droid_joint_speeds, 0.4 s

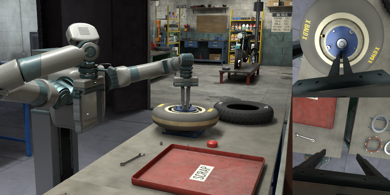R joints 157 76 -129 122 -64 105 -136, 392 -446 1011, 0 0 -100, 0 -100 0, 128. L joints 100 62 -83 119 -78 101 -2, 498 339 916, 0 0 -100, 87 49 0, 12. Torso joints 543. Base. Camera 1064 -1474 1354, -40 90 -20, 91 40 0

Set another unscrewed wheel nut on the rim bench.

[0.00, 0.00, 0.00, 0.00, 0.00, 0.00, 0.00, 0.00, 0.09, 0.00, -0.12, -0.01, 0.02, -0.04, 2.03, 1.00, 0.000, 0.000, 0.000, 0.000]
